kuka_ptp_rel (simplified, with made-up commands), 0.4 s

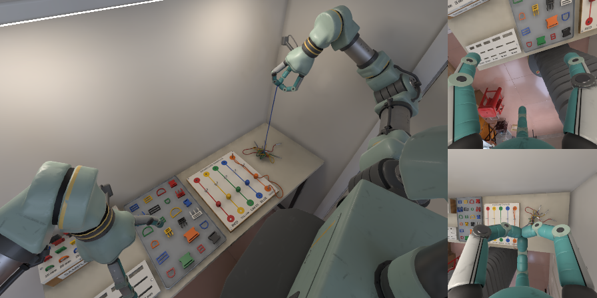R joints 105 87 -72 103 -122 115 -66, 427 -509 1155, 46 10 -88, -60 -70 -40, 3, tips 0 -9 132, 7 3 132, -10 6 133. L joints 110 42 -93 120 -108 112 -49, 404 171 1071, 0 0 -100, 0 -100 0, 142, tips 0 82 147, 71 -41 147, -71 -41 147. Torso joints 366. Base. Camera 159 149 1537, 43 -54 -73, -78 -62 -1

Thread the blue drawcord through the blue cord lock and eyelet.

R: PTP_REL {A1 4.19, A2 0.05, A3 6.77, A4 -0.18, A5 -0.32, A6 4.95, A7 25.88}
R: GRIP(0.0)
L: PTP_REL {A1 -0.01, A2 -0.02, A3 -0.02, A4 -0.06, A5 -0.01, A6 0.00, A7 -0.04}
